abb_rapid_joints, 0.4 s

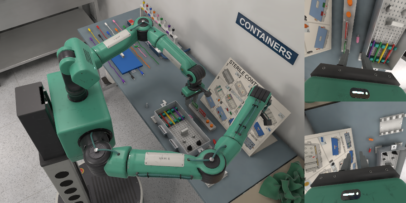R joints 96 29 -89 64 93 -96 -67, 745 -234 185, 0 0 -100, -98 -21 0, 27. L joints 99 21 -102 92 -82 81 -8, 598 35 105, 0 0 -100, -98 -21 0, 40. Torso joints 607. Base. Camera 83 -794 1274, 21 60 -77, 94 -34 0
T_ROB_R: MoveAbsJ [96.2,29.4,-88.7,64.4,92.8,-95.8,-66.9], vmax, fine, tool0;
T_ROB_R: g_MoveTo 26.7;
T_ROB_L: MoveAbsJ [99.0,20.6,-102.2,91.7,-81.8,80.8,-8.4], vmax, fine, tool0;
T_ROB_L: g_MoveTo 39.6;
Set_torso [606.9];
Set_base [0.0,0.0,0.0];

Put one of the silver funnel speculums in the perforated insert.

T_ROB_L: MoveAbsJ [97.0,28.4,-103.3,89.3,-83.8,80.3,-18.3], vmax, fine, tool0;
Set_base [0.0,-0.1,0.0];
